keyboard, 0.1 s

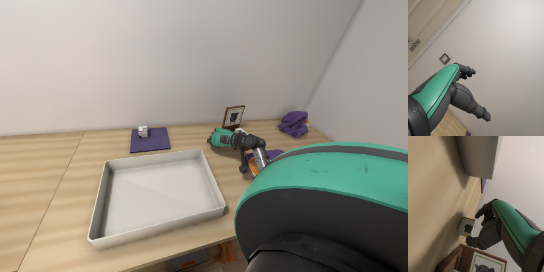R 113 442 577, 3 57 82, -100 0 4, 32, tips 15 14 124, 15 79 125, 6 44 74, -10 40 66, -21 39 60. L -505 -50 78, 44 -3 90, 89 19 -43, 96, tips 15 12 123, 21 -106 124, 4 -106 125, -13 -107 122, -28 -104 102. Base. Head -48 31. Camera 1287, 7 59 80, 99 -11 0

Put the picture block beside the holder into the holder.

R> f4 w1 x11
